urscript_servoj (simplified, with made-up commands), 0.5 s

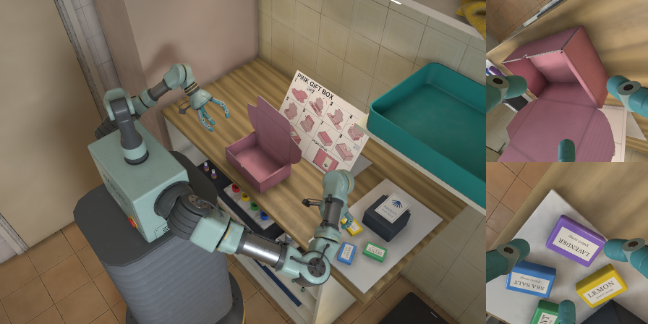R joints 50 52 -43 100 118 -134 72, 481 -364 902, 0 0 -100, 98 21 0, 77, tips 0 -47 147, 40 23 146, -40 23 146. L joints 28 49 -10 111 126 -110 -19, 456 251 967, 17 -65 -74, 6 76 -65, 82, tips 0 49 146, 42 -24 146, -42 -25 147. Torso joints 387. Base. Camera -220 -846 2191, 38 53 -76, 78 -63 -5
right: servoj([0.8701, 0.9151, -0.7461, 1.7371, 2.0628, -2.3393, 1.2530])
right: rq_move(117)
right: set_thumb([0.000, -0.047, 0.147])
right: set_index([0.040, 0.023, 0.146])
right: set_middle([-0.040, 0.023, 0.146])
left: servoj([0.4900, 0.8564, -0.1809, 1.9353, 2.2032, -1.9250, -0.3308])
left: rq_move(108)
left: set_thumb([0.000, 0.049, 0.146])
left: set_index([0.042, -0.024, 0.146])
left: set_middle([-0.042, -0.025, 0.147])
set_torso([0.387])
set_base([0.000, 0.000, 0.0000])

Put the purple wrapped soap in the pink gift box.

right: servoj([0.7690, 0.8728, -0.6946, 1.7119, 1.9370, -2.2831, 1.1788])
right: rq_move(116)
right: set_index([0.040, 0.024, 0.146])
right: set_middle([-0.041, 0.023, 0.146])
left: rq_move(109)
set_base([0.000, 0.000, 0.0002])
